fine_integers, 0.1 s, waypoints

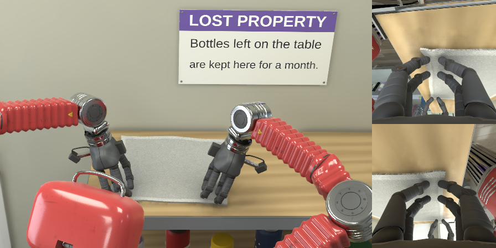R 417 -270 22, 5 34 -94, -99 14 0, 15, tips 18 -16 146, 18 16 146, -18 15 147, -18 -15 147. L 428 -48 22, -3 -31 -95, 100 -9 0, 15, tips 18 15 146, 18 -16 146, -18 -15 147, -18 15 147. Camera -812 -161 956, 86 -3 -51, -2 -100 2
41738,-26999,2213,-18681,21624,3349,1521,1812,-1556,14628,1842,1565,14607,-1842,1508,14682,-1842,-1508,14682,42761,-4827,2196,21463,19563,-3476,1500,1830,1537,14637,1842,-1563,14595,-1842,-1514,14681,-1842,1507,14679

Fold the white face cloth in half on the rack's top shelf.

42520,-27142,1975,-18794,21543,3271,651,1808,-1001,14703,1842,1165,14707,-1842,908,14682,-1842,-908,14682,43536,-4976,1837,21562,19483,-3515,641,1828,993,14716,1842,-1163,14695,-1842,-899,14678,-1842,892,14677
